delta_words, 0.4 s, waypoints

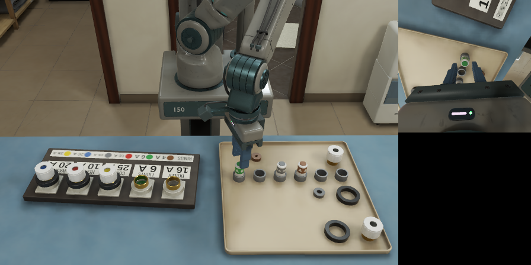R 90 634 674, 0 100 -1, -30 1 95, 35. Base. Camera 710, -1 64 77, 100 1 0

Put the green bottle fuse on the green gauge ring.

R down 28 away 1 B500500500
